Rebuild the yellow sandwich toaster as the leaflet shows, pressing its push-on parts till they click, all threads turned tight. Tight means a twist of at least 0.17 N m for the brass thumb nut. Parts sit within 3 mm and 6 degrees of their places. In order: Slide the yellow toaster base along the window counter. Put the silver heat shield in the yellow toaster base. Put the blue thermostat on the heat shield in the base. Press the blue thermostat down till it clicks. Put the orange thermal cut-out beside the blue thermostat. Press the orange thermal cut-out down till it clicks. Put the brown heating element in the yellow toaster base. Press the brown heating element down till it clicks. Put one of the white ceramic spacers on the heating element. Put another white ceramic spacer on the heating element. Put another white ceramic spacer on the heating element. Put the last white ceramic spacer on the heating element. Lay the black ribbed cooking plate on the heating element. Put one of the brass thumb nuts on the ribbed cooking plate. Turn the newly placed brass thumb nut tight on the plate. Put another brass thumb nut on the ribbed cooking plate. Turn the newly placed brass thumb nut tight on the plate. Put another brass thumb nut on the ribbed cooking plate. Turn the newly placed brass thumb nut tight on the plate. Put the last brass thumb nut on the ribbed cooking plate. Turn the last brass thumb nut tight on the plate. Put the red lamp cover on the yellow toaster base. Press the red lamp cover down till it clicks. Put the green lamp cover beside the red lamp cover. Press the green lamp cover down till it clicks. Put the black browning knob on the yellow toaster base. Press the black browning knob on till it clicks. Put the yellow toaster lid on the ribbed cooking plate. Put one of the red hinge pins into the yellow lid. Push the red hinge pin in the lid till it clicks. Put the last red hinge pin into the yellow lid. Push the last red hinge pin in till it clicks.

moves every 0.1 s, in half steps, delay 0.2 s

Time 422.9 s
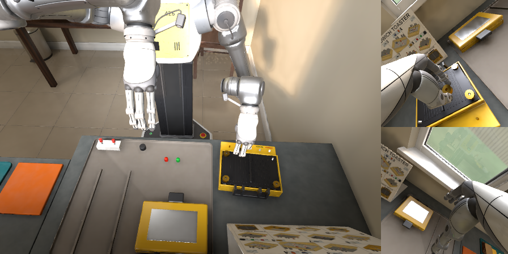C550 R477598350500600500497500400104t509490633i525612635m507613635r489613631e391553383 L548678374499600501505500600016t516466634i526434636m507434635r489454560e571683463

L608510498500476498500
L605520500500480498500
L579532500500488498500
L540544500500494498500
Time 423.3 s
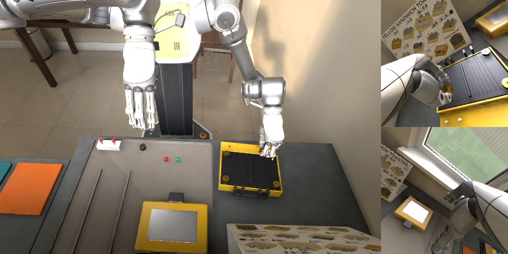C550 R477598350500600500497500400104t509490633i525612635m507613635r489613631e391553383 L571679373499600500485499599016t516466634i526434636m507434635r489454560e577681468

L512538502
L500518502
L500502502498500498500
hold
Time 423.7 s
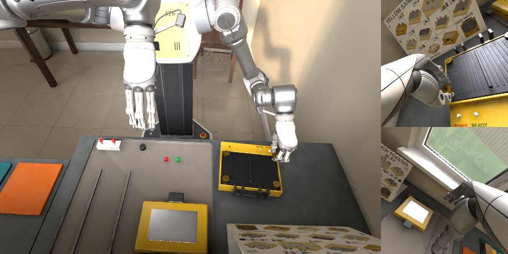C550 R477598350500600500497500400104t509490633i525612635m507613635r489613631e391553383 L582688373499600501480499598016t516466634i526434636m507434635r489454560e577680473

hold
L497500504
L497504504
L497506504
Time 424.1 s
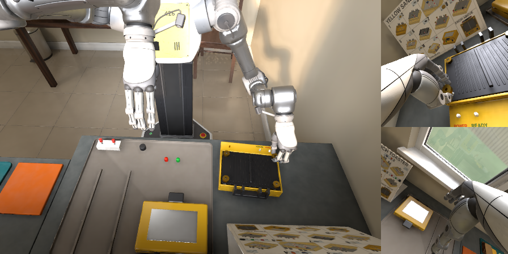C550 R477598350500600500497500400104t509490633i525612635m507613635r489613631e391553383 L583688373500600500480500598016t516466634i526434636m507434635r489454560e577680474

hold
L498502502
L500504502
L500504502
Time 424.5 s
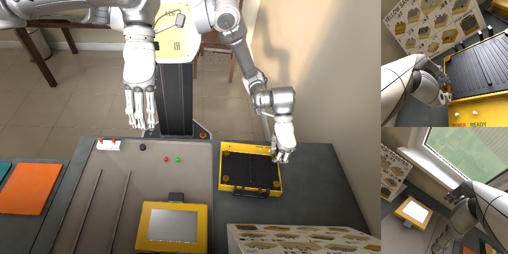C550 R477598350500600500497500400104t509490633i525612635m507613635r489613631e391553383 L582689373500600500480500598016t516466634i526434636m507434635r489454560e576681475

L498504502
hold
hold
hold
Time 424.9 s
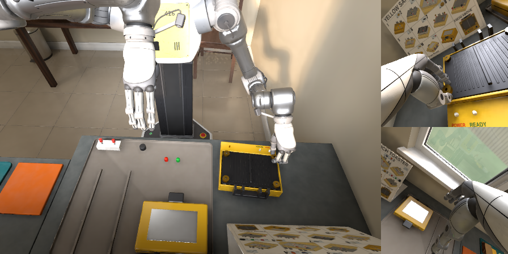C550 R477598350500600500497500400104t509490633i525612635m507613635r489613631e391553383 L583691373500600500480500598016t516466634i526434636m507434635r489454560e576681475

hold
hold
L495496503
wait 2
L498498502
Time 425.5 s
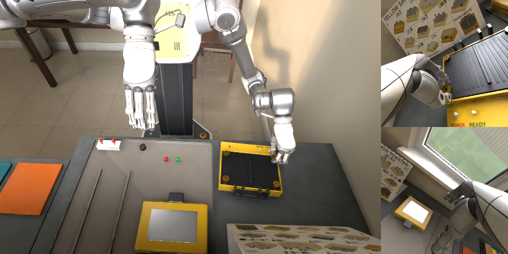C550 R477598350500600500497500400104t509490633i525612635m507613635r489613631e391553383 L582691373500600500480500598016t516466634i526434636m507434635r489454560e576681475

L498504502t501489497
L498508502500508500500t501491497i498508498m500502499
L498506502500548500500t501491497i498507498
L498502502500592500500t501492498r500500501e595440516
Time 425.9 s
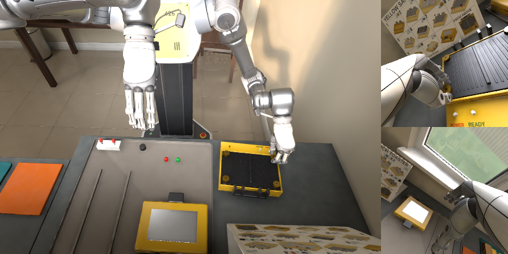C550 R477598350500600500497500400104t509490633i525612635m507613635r489613631e391553383 L582691373500600500480500598016t516466634i526434636m506434635r489454560e576681475

L498502502500614502500t501492498i499506498
L498502502500618502500t501492498r500500502e603414475
L498500502500618502500t501492498m501501500e585420448
L496500501502618502500t501492498i499505499r500501501
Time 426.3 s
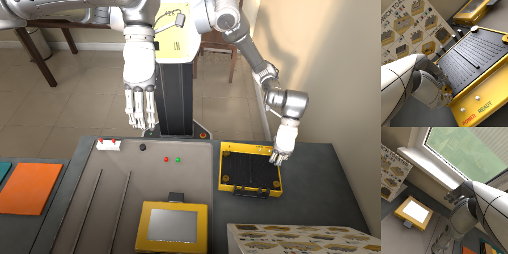C550 R477598350500600500497500400104t509490633i525612635m507613635r489613631e391553383 L582692373501600500535499594016t516467634i525435636m506434635r489454561e592670478

L496500501502618502500t501492498r500501501e546440408
L496498501500618502500t501492498i499504499m500501500
L496498501500618502500t501492498e520446392
L496498501502612502500t501493499i500503499e530418397
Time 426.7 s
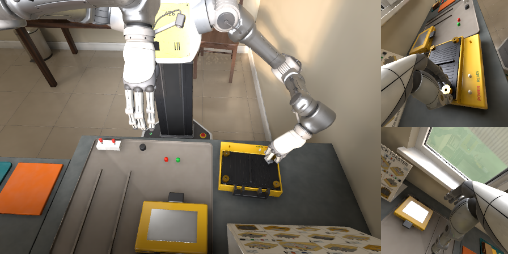C550 R477598350500600500497500400104t509490633i525612635m507613635r489613631e391553383 L582692373501600500594499534017t516468634i526435636m507434635r489454562e607655464

L497494504502570502500t500497500i500501500m500501500e528424433
L499488504502520502500t500499500i500499500m500499500e519454479
L499484504500460502500t500500499
L499482504500414500500t500500499i500499500m500499500
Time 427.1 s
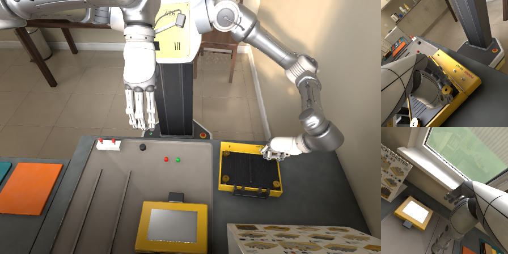C550 R477598350500600500497500400104t509490633i525612635m507613635r489613631e391553383 L582692373500600500593500462018t515469635i526435636m507434635r489455563e613640446

L499486504500394500500t500501500i500499500m500498500
L499494504498390500500t499503500i500497500m500496500
L500498502498390500500i500494500m500495500r500501504e493524598
L498498502498390500500t500501500r500501506
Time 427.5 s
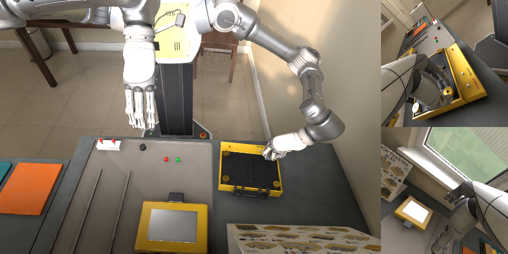C550 R477598350500600500497500400104t509490633i525612635m507613635r489613631e391553383 L582689373500600500598500522021t515470634i526433636m507432635r489455563e617639464

L498498502498390500500t500499500r500501506e464560575
L498496502496392499500r500501504e441588558
L497498504496390499500r500501503
L498498502498390500500
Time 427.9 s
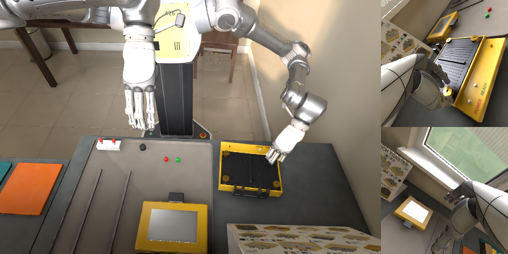C550 R477598350500600500497500400104t509490633i525612635m507613635r489613631e390553383 L582689373500600501560499580028t515472634i526428636m507428635r489456568e613645477

L498498502498390498500e399608474
L498498500501390496500
L496502501500388498500
L496506501500398498500t500499500i500503500m500502500
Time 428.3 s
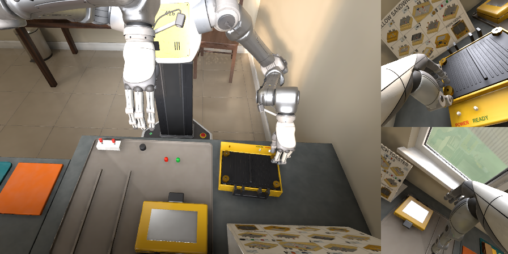C550 R477598350500600500497500400104t509490633i525612635m507613635r489613631e391553383 L582689374499600500484500599027t515471634i526428636m507428635r489457571e595667480

L496508501501436496500t501495500i500506500m500505500
L496508501i500507500m500505500
L499506504t501496500i500507500m500505500
L499502504t500499500i499503499m500501500
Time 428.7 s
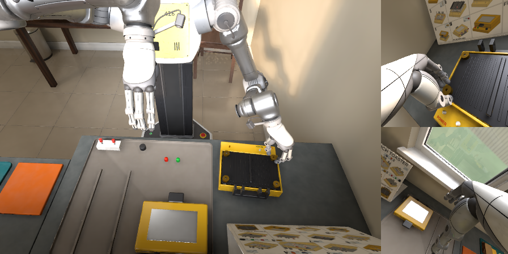C550 R477599349500600500497500400104t509490633i525612635m507613635r489613631e391553383 L582691373500600499426500567023t515469634i526430636m507430635r489457571e576681468

Lt500495499i499504498m500503499r500500499
L498500502500506500500r501500497
L498498502500544500500
L498498502500584500500r500500497
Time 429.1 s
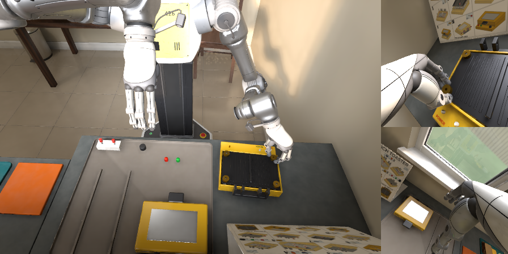C550 R477598350500600500497500400104t509490633i525612635m507613635r489613631e391553383 L582692373501600500425501566019t516467634i526433636m507432636r489457571e576681468

L499498504500604500500i499504499r500500497e603422570
L497498504500610502500r500500497
L497498504500610502500t500496499r500499497
L497498504499610504500e602384507
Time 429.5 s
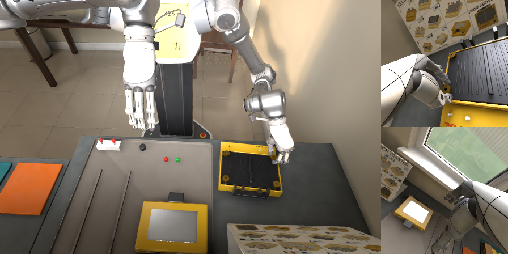C550 R477598350500600500497500400104t509490633i525612635m507613635r489613631e391553383 L582692373501600500466500594018t516467634i526433636m507433635r489457567e590672478

L498498502499610504500
L498498502499608504500e574390451
L498496502499608504500e547420430
L498496502499610504500
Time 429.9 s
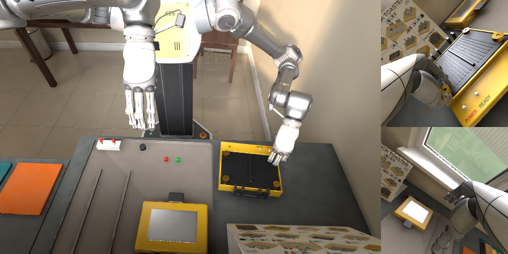C550 R477598350500600500497500400104t509490633i525612635m507613635r489613631e391553383 L582692373501600501555499584018t516467634i526433636m507433635r489456564e615641477

L498496502500610502500t500495498r500499499
L498496502500610502500
L496496501502610502500
L496494501502602500500t500496499i500501499m500501499
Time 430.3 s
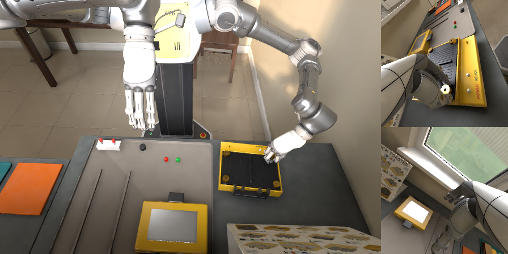C550 R477598350500600500497500400104t509490633i525612635m507613635r489613631e391553383 L582692373501600499598500519018t516468634i526434635m507433635r489455564e618633458

L496492501502566500500t500498500i500501500m500500499
L496488501502518500500t500499500i500499500m500499500
L498484502500460500500t500501500
L499484504500414500500i500498500m500498501e517500573
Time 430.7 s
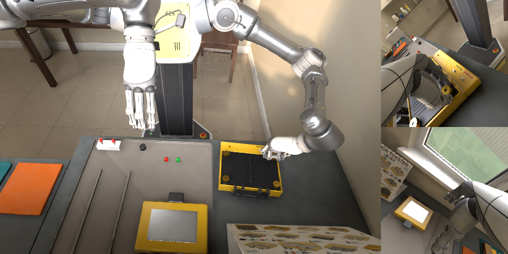C550 R477599349500600500497500400104t509490633i525612635m507613635r489613631e391553383 L582692373499600500593500463019t515468634i526434635m507433635r489455563e616633446

L499488504500394500500e516502593
L500494502498390500500t500502500i500497500m500497500e511502599
L500496502498390500500i500496500m500496500r500501503
L498498502498390500500t500501500i500496500r500501505e490522590
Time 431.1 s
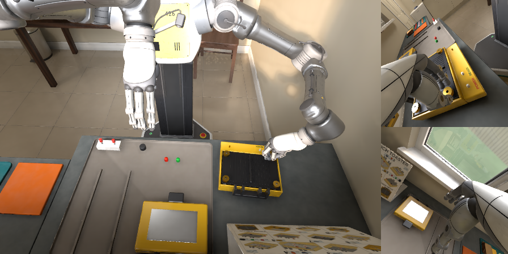C550 R477598350500600500497500400104t509490633i525612635m507613635r489613631e391553383 L582690374500600501599500512021t515470634i526432635m507431636r489455563e619632458

L496498501498392500500r500501506e472556577
L496498501496390499500r500501505
L498498502496390499500e427618540
L498496502498390498500
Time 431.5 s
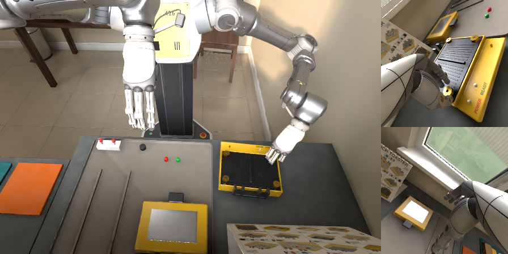C550 R477598350500600500497500400104t509490633i525612635m507613635r489613631e390553383 L582689374500600501560499580027t515471634i526428635m507428636r489456568e618637477

L498498502498390498500
L496498499498390498500
L496502499498390498500
L496506499500396498500t500499500i500501500m500502500
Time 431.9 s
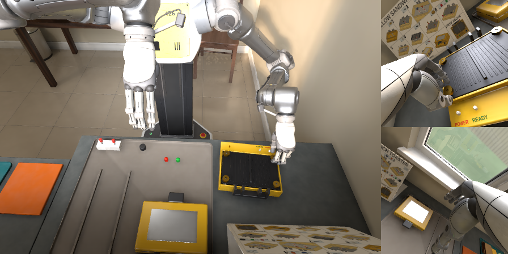C550 R477598350500600500497500400104t509490633i525612635m507613635r489613631e391553383 L582689374499600500484500599027t515471634i526428635m507427636r489457571e601661481

L496508501501436496500t501496500i500505500m500506500
L496508501
L499506504502496498500t501496500i500505500m500506499
Lt500497500i500505500m500500499
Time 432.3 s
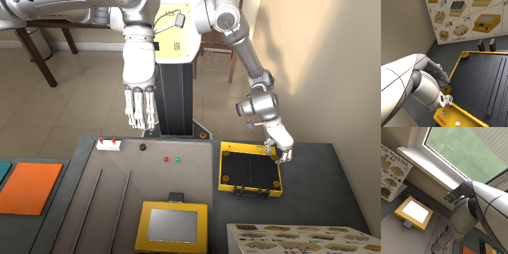C550 R477599349500600500497500400104t509490633i525612635m507613635r489613631e391553383 L582691373500600499426500567024t515470634i526429635m507430636r489457571e583677469

Lt500498500i499502500m500503499
Lt500496499i499503499m500504499r500499497
L498498502t500496499r500500497
Lt500496499r500500497
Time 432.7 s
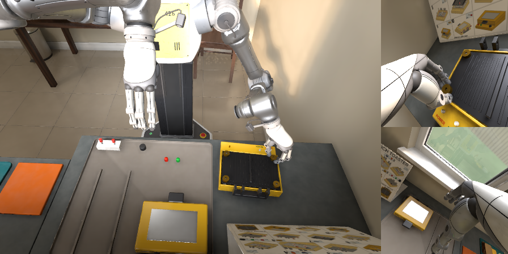C550 R477598350500600500497500400104t509490633i525612635m507613635r489613631e391553383 L582692374500600500425500566019t516467634i526432636m507431636r489457571e583677469

Lt500497499r500500497
Lr500500497e468518495
Lr500499497e441534491
Lt500496499e429536487
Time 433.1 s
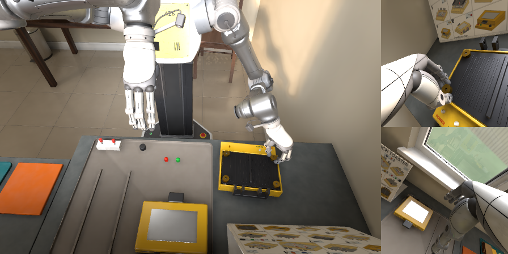C550 R477598350500600500497500400104t509490633i525612635m507613635r489613631e391553383 L582692374500600500425500566019t516467634i526432636m507432636r489456567e583677469

Le429534485
Le445524488
hold
hold
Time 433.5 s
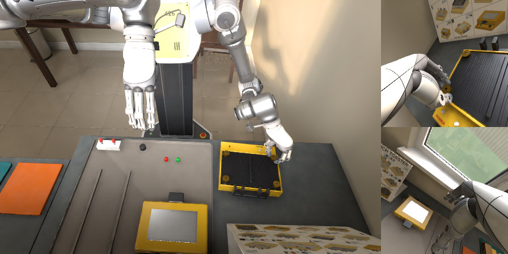C550 R477598350500600500497500400104t509490633i525612635m507613635r489613631e391553383 L582692374500600500425500566019t516467634i526432636m507432636r489455564e567685466

hold
L498498502500544500500
L498498502500588500500
L499498504498606500500
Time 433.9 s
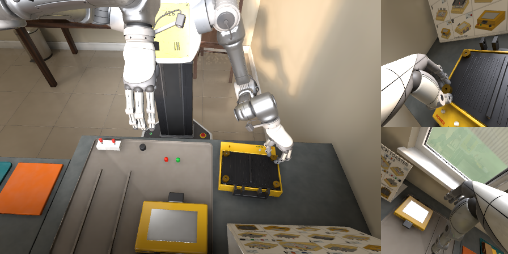C550 R477598350500600500497500400104t509490633i525612635m507613635r489613631e391553383 L582692374500600500425500566019t516467634i526432636m507432636r489455564e566685466

L499498504498610502500
L498498502498610502500
L498498502500610502500
L498498502499610504500e603396487
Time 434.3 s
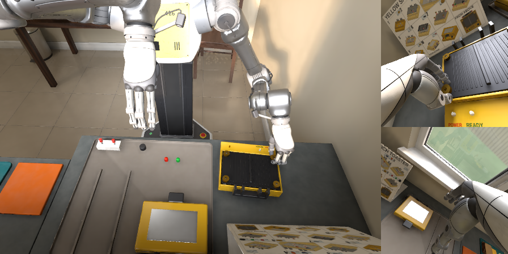C550 R477598350500600500497500400104t509490633i525612635m507613635r489613631e391553383 L582692373501600500496500600018t516467634i526432636m507433636r489455564e592670481

L498496502499610504500e583406460
L498496502499610504500
L498496502500608502500e543440418
L498496502500610502500
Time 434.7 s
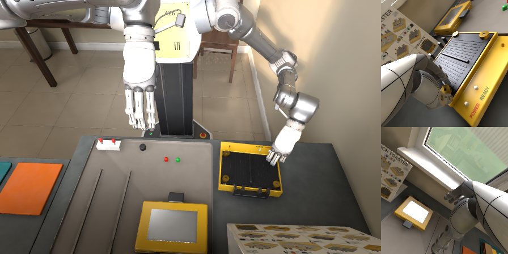C550 R477598350500600500497500400104t509490633i525612635m507613635r489613631e391553383 L582692373501600500570499571018t516468634i526433635m507433636r489455564e611649474

L498496502500610502500
L498494502502610502500
L498494502502602502500t500496499i500501500m500501500
L498492502502566500500t500498500i500500499m500500499
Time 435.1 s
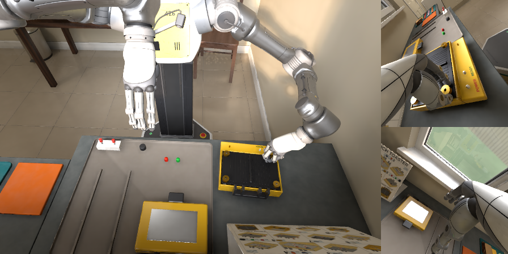C550 R477598350500600500497500400104t509490633i525612635m507613635r489613631e391553383 L582692373500600499600500499018t515468634i525434635m507434635r489455564e614641453

L496488501502518500500t500501500i500499500m500499500
L497484504500460500500e512492528
L499484504500414500500i500499500m500498500
L499488504500394500500t500500499i500498500m500498500
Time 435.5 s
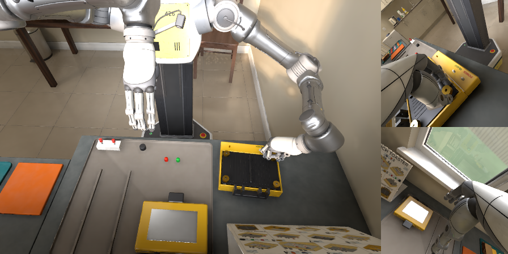C550 R477599349500600500497500400104t509490633i525612635m507613635r489613631e391553383 L582692373499600500593501462020t515469634i526433635m507433635r489455564e613640446

L500494502500390500500t500502500i500497500m500497500
L500498502498390500500i500496500m500496500r500501503e491526598
L498498502498390500500t500501500r500501505
L498498502498390500500r500501505e462560577
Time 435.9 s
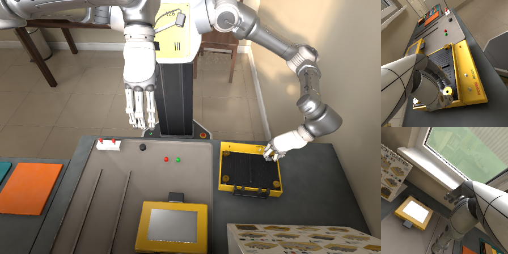C550 R477598350500600500497500400104t509490633i525612635m507613635r489613631e391553383 L582690374500600501595500531023t515470634i526431635m507431635r489455564e616639464

L498498502496390499500r500500504e439586557
L498498502496390497500
L498496502498390498500e406608504
L498496502498390498500r500500501
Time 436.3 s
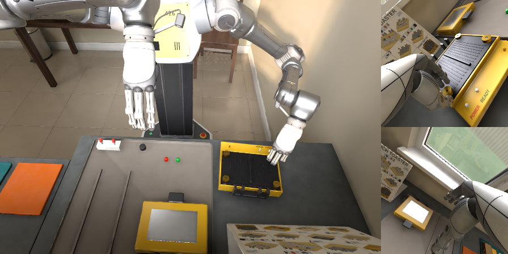C550 R477598350500600500497500400104t509490633i525612635m507613635r489613631e391553383 L582690374500600501543500590027t515471634i526428635m507428635r489457570e609651480

L498498500498390498500
L496504499500390498500
L496508501500396498500t500499500i500501500m500502500
L496508501501436496500t501496500i500504500m500505500
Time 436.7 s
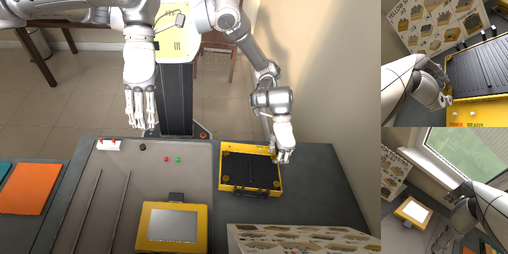C550 R477598350500600500497500400104t509490633i525612635m507613635r489613631e391553383 L582690374499600500455500589027t515471634i526428635m507428635r489456571e583677474

L496508501
Li500504500m500505500
Lt500497501i500504501m500499500
L498500502500498500500t500502500i500499500m500501499
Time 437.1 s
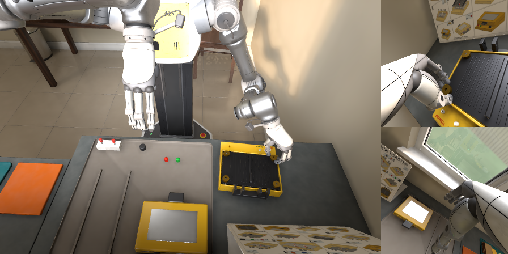C550 R477599350500600500497500400104t509490633i525612635m507613635r489613631e391553383 L582692373500600500425501566020t516468634i526431635m507431636r489456571e575681468

L498500502500506500500t500497499i499501499m500503498r500500499
L498498502500544500500r500500497
L500498502500586500500i500502499
L499498504500606500500r500500497
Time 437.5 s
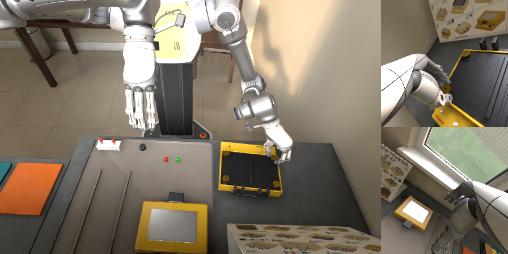C550 R477598350500600500497500400104t509490633i525612635m507613635r489613631e391553383 L582692373500600500426500567020t516468634i526432635m507431635r489456571e575681469

L499496504498610502500t500497499r500500497
L498496502498608502500t500496499i500503500m500503500
L498496502500610502500r500499498
L498496502499610504500t500497500r500499498e598376479
